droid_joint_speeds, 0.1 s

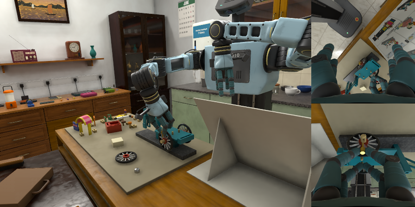R joints 86 9 -90 57 -75 101 -39, 486 -43 124, -39 2 -92, -3 -100 0, 6, tips 18 -12 131, 19 10 131, -19 6 130, -19 -6 130. L joints 102 36 -77 130 -66 101 136, 286 87 262, -5 5 -100, 78 63 0, 112, tips 19 66 131, 19 -66 131, -19 -66 131, -19 66 131. Torso joints 711. Base. Camera 969 525 404, -60 -77 -23, -78 62 -6

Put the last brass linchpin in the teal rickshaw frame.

[0.00, 0.05, 0.00, 0.08, 0.00, -0.01, 0.03, 1.00, 0.000, 0.000, 0.000, 0.000, 0.000, 0.000, 0.000, 0.000, 0.000, 0.000, 0.000, 0.000, 0.00, 0.00, 0.00, 0.00, 0.00, 0.00, 0.00, 0.00, 0.000, 0.000, 0.000, 0.000, 0.000, 0.000, 0.000, 0.000, 0.000, 0.000, 0.000, 0.000, 0.000, 0.000, 0.000, 0.00]
